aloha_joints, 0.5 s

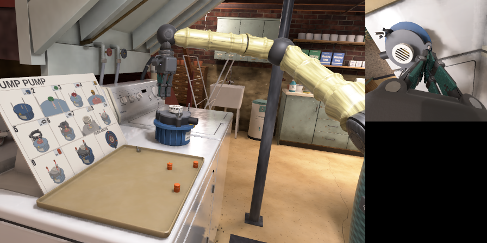R joints 146 62 38 88 113 91 -33, 714 -579 198, 0 0 -100, 74 -67 0, 3. Torso joints 561. Camera 539 472 342, 8 -97 -24, -99 -10 7
[2.546, 1.080, 0.669, 1.532, 1.972, 1.597, -0.570, 0.02, 0.561]

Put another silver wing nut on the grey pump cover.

[2.509, 1.047, 0.677, 1.519, 1.987, 1.567, -0.559, 0.00, 0.561]
